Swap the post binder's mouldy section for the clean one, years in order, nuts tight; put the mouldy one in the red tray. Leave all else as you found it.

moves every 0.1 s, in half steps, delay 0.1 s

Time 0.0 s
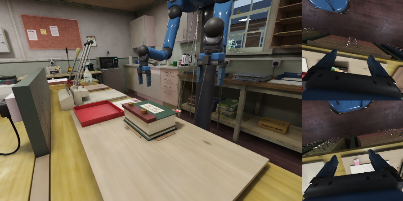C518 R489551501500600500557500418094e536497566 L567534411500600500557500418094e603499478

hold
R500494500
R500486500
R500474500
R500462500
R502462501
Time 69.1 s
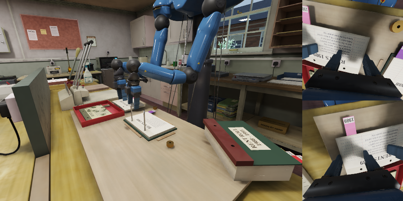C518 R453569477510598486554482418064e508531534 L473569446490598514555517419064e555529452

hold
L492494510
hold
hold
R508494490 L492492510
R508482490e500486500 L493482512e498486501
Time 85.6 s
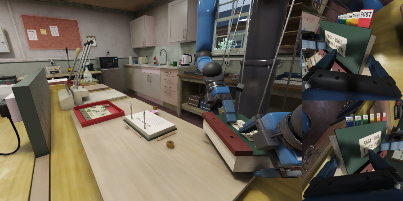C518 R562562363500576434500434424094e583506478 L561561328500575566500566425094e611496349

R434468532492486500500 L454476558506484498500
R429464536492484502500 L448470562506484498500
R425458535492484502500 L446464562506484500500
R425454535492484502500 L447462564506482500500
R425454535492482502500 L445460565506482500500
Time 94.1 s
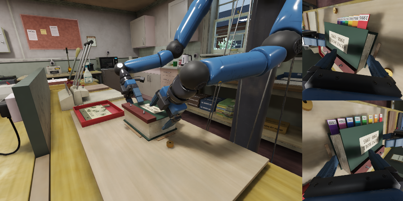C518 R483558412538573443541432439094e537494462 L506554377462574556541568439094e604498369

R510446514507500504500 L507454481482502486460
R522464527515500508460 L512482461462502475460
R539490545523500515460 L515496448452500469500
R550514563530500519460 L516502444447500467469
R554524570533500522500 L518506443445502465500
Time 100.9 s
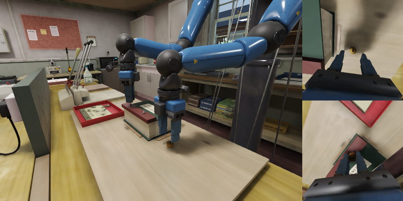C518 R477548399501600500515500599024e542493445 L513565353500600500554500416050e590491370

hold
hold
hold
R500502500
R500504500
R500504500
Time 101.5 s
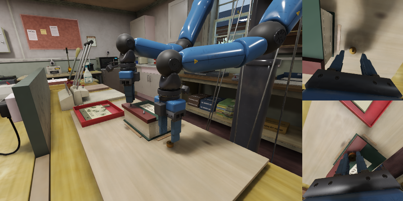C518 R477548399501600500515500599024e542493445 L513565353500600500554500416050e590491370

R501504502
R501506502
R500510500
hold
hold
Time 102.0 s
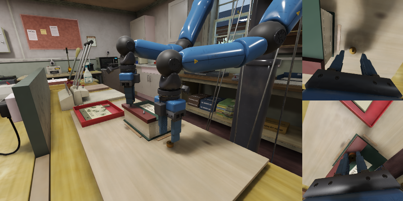C518 R477550399501600500515500599024e542493445 L513565353500600500554500416050e590491370

hold
R502502499500544500500
R502504499500590500500
R500504500500604500500
R500504500500598500510
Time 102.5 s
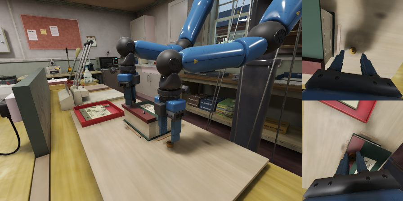C518 R477551399500600500555500583024e543493445 L513565353500600500554500416050e590491370

R500500500500560500503
R502500499500520500500
R502500499500504500500
R500500500
hold
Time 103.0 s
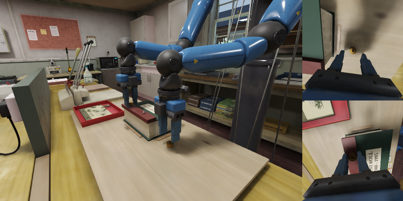C518 R477551399501600500582500557027e543493445 L513565353500600500554500416050e590491370

hold
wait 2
R503502489
R506504478
R513504478
R518504481
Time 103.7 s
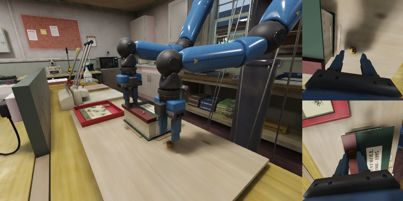C518 R479552396500600500582500557027e543493443 L513565353500600500554500416050e590491370

R510502499
R498500521
R485500537
R477500546
R476498540
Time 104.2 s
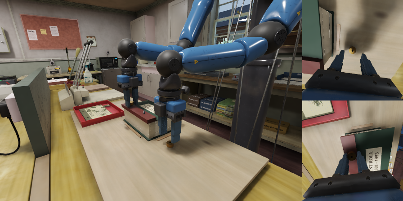C518 R477552401500600499582500557027e543494446 L513565352500600500554500416050e590491370

R480498526
R490498503
R502498479
R515500465
R523500456
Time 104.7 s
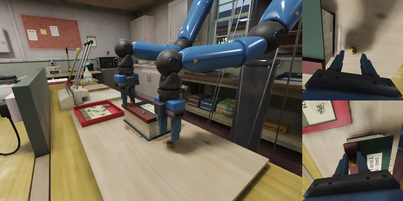C518 R476552401501600500582499557027e542493445 L513565353500600500554500416050e590491370

R525500462
R522500475
R512500499
R499500521
R483498536
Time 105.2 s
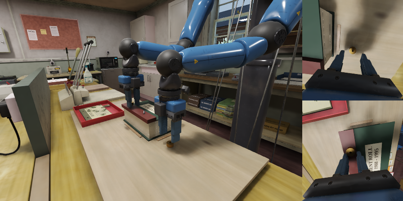C518 R480552396500600499582500558027e544494444 L513565352500600500554500416050e590491370

R475498546
R476498540
R480498526
R488498503
R501498479
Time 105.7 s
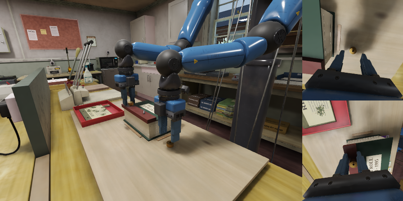C518 R474552404500600499582500557027e541493446 L513565353500600500554500416050e590491370

R517500464
R525500456
R525500462
R522498475
R512498497
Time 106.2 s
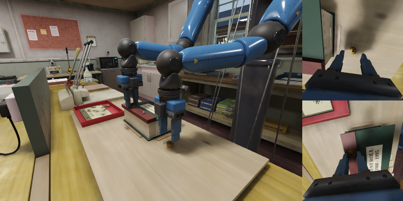C518 R480552395500600500582500557027e544493443 L513565353500600500554500416050e590491370

R498500521
R483500538
R477500546
R476500540
R480498526
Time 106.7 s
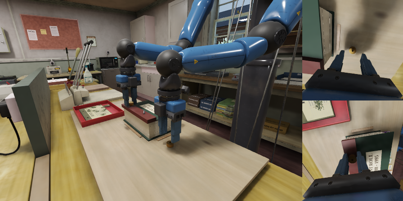C518 R475552402500600499582500557027e542494446 L513565353500600500554500416050e590491370

R490498503
R502498479
R515500465
R525500456
R526500460
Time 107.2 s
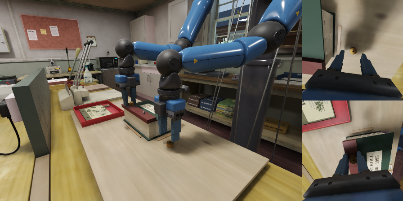C518 R477552398501600500582499557027e542493444 L513565353500600500554500416050e590491370

R522500475
R510500499
R498500523
R485498537
R477498544
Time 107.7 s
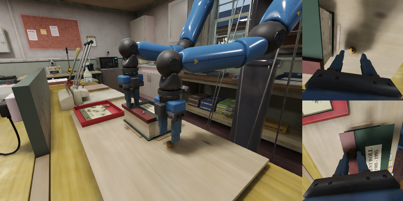C518 R478552398500600499582500558027e544494445 L513565352500600500554500416050e590491370

R476498540
R480498526
R490498501
R500498477
R515500465
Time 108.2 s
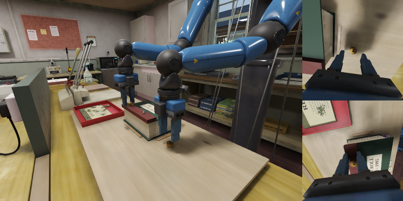C518 R474552403501600500582499557027e541493446 L513565353500600500554500416050e590491370

R525500456
R524500460
R520500476
R512500499
R499500521
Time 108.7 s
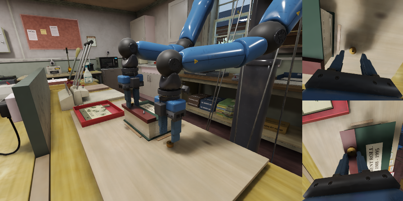C518 R480552396500600500582500557027e544494444 L513565353500600500554500416050e590491370

R485498535
R475498546
R474498542
R478500527
R488498503
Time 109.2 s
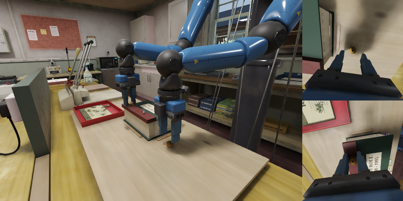C518 R474552404501600499582500557027e542493447 L513565353500600500554500416050e590491370

R501498481
R515500465
R528500451
R531500454
R526500472
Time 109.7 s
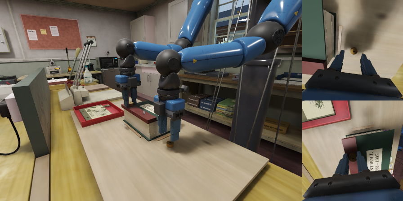C518 R478552396500600500582500557027e543493443 L513565353500600500554500416050e590491370

R514500498
R501500525
R484500542
R470498550
R468500544
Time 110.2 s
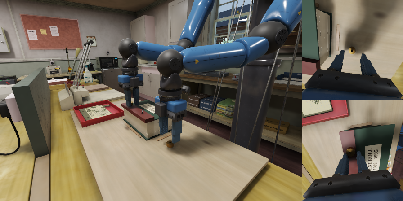C518 R477552400501600499582500558027e543494446 L514565352500600500554500416050e590491370

R474500526
R486498502
R499498482
R501498479
hold
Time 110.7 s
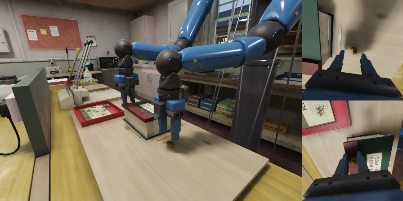C518 R474552404501600501582499557028e541493446 L513565354500600500554500416050e590491370

R498498486
hold
R498498484
R510498468
R522498451
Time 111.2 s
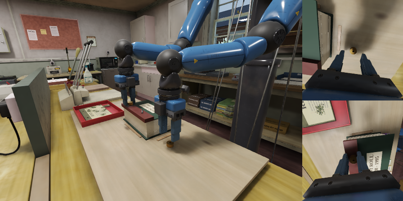C518 R476552402501600501582499557027e541493445 L513565353500600500554500416050e590491370

R525498454
R522498467
R514500496
R500500523
R486498539
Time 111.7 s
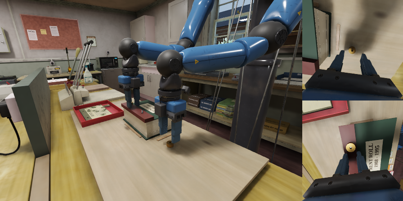C518 R480552397500600500582500557027e544494444 L513565352500600500554500416050e590491370

R474498542
R467500540
R472500533
R487498506
R501498481
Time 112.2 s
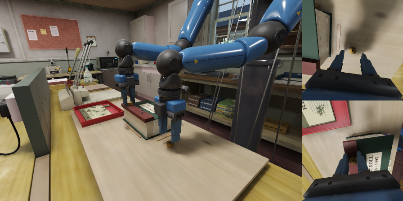C518 R474552404501600500582500557027e541493447 L513565353500600500554500416050e590491370

R516500460
R525498448
R527498455
R523498469
R512502499
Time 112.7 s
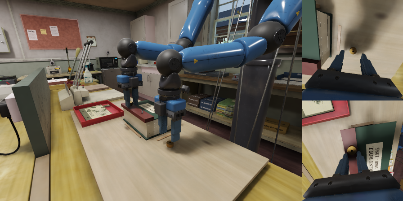C518 R480552395500600500582500557027e543493443 L513565353500600500554500416050e590491370

R499500521
R488498526
R481498520
R486500510
hold
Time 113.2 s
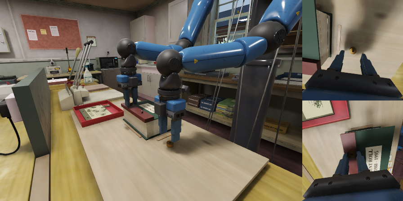C518 R477552400501600500582500557027e543493445 L513565353500600500554500416050e590491370

hold
hold
hold
hold
R497500513
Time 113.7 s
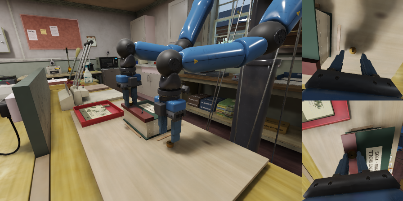C518 R477552400500600500582500557027e543493445 L513565353500600500554500416050e590491370

R494500522500502500491
R496500518
hold
R500500508502502499500
R502500508502510499500
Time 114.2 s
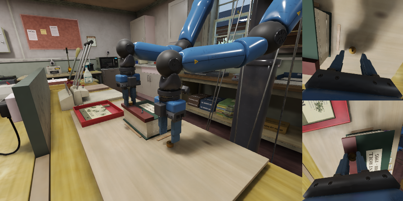C518 R476552401500600499582500557024e543494446 L513565352500600500554500416050e590491370

R502500508502548499500
R503500510501582498500
R503500510502574499500
R503500510502552499500
R503500510501540498500
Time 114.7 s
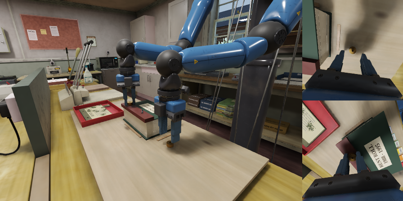C518 R476552401500600499600500508024e543494446 L513565352500600500554500416050e590491370

R503500510501538498500
R503500510502538499500
R503500510502538499500
R503500510501538498500
R505500509501538498500
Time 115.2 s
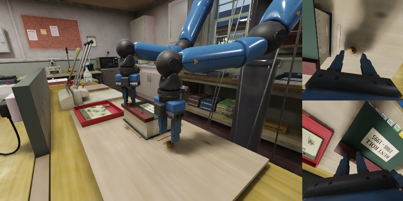C518 R476552401500600499597500475024e543494446 L513565353500600500554500416050e590491370

R505500509502538499500
R505500509501538498500
R505500511501538498500
R505500509501538498500
R505500509501538498500
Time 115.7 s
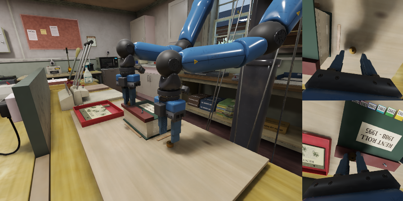C518 R476552402499600499583500445024e543494446 L513565353500600500554500416050e590491370

R505500509499538498500
R505500509499538498500
R505500509501538498500
R505498509501538498500
R505498509501538498500
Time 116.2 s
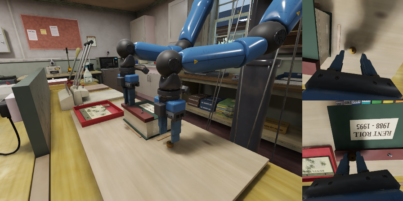C518 R475552402499600499560500420024e543494446 L513565353500600500554500416050e590491370

R505498509501538498500
R505498509501538498500
R505498509499538498500
R505498509499538498500
R504498507501540498500
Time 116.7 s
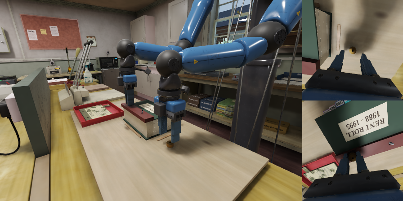C518 R476552402499600499531499405024e543494447 L513565353500600500554500416050e590491370

R502498508501540498500
R501498502500500500500
hold
hold
hold
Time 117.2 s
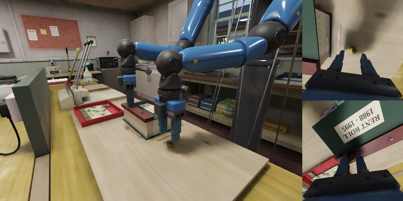C518 R476552402499600499524499403023e543494447 L513565353500600500554500416050e590491370

hold
R499498502500502500500
R499498502500524500500
R499498502500548500500
R499498502500560500500
R499498502500562500500
R500500500500480500504
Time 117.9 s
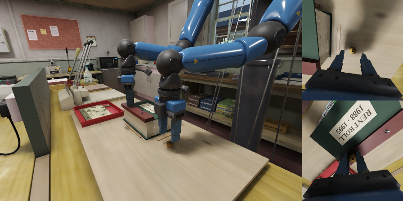C518 R476552402499600499492499400025e543494446 L513565353500600500554500416050e590491370

hold
R501500502500484500504
hold
hold
R501500502500544500500
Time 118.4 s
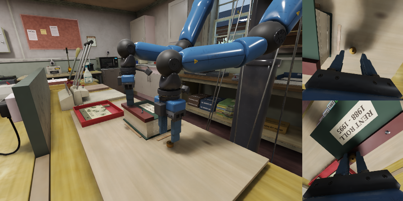C518 R476552402499600499506499400024e543494446 L513565353500600500554500416050e590491370

R501500502500582500500
R501500502500560500500
hold
R499500502
R499500502500506500500
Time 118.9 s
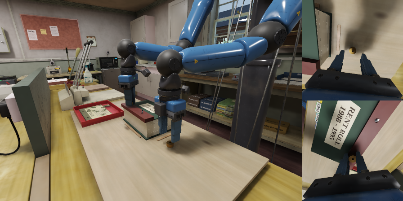C518 R476552402499600500469499405023e543494446 L513565353500600500554500416050e590491370

hold
R499500502500504500527 L501500502500500500488
L501508502
L503516503
L503522503
R501496502 L503526503
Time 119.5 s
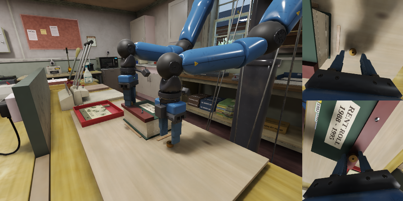C518 R476552402499600500468499405050e543494446 L514568353500600500554500416038e590491370

R500486500 L502524501
R499476504500498500500 L502518499
R493470529500478500500 L500514500
R487472558500454500500 L500512500500500500480
R478476587500432500500 L501506502
